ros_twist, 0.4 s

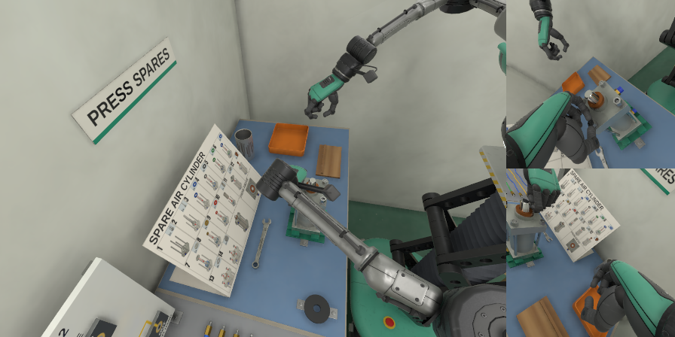R 481 -227 229, -1 1 -100, 90 43 0, 8, tips 17 30 106, 18 64 108, 6 44 74, -10 40 66, -21 39 60. L 514 71 184, -1 0 -100, 11 99 -1, 3, tips 17 -34 106, 19 -59 108, 7 -43 64, -10 -40 58, -22 -41 52. Base. Camera 475 452 729, 25 -63 -74, -96 -26 -10

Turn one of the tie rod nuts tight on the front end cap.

right_twist: {linear: {x: 0.000, y: 0.000, z: 0.000}, angular: {x: 0.00, y: 0.00, z: 0.00}}
right_gripper: {position: 0.008}
right_thumb: {thumb_x: 0.000, thumb_y: 0.000, thumb_z: 0.000}
right_index: {index_x: 0.000, index_y: 0.000, index_z: 0.000}
right_middle: {middle_x: 0.000, middle_y: 0.000, middle_z: 0.000}
right_ring: {ring_x: 0.000, ring_y: 0.000, ring_z: 0.000}
right_little: {little_x: 0.000, little_y: 0.000, little_z: 0.000}
left_twist: {linear: {x: 0.001, y: 0.005, z: 0.000}, angular: {x: 0.00, y: -0.01, z: 1.10}}
left_gripper: {position: 0.007}
left_thumb: {thumb_x: 0.000, thumb_y: 0.007, thumb_z: 0.001}
left_index: {index_x: -0.001, index_y: -0.008, index_z: 0.000}
left_middle: {middle_x: 0.000, middle_y: 0.000, middle_z: 0.000}
left_ring: {ring_x: 0.000, ring_y: 0.000, ring_z: 0.000}
left_little: {little_x: 0.000, little_y: 0.000, little_z: 0.000}
cmd_vel: {linear: {x: 0.000, y: 0.000}, angular: {z: 0.000}}
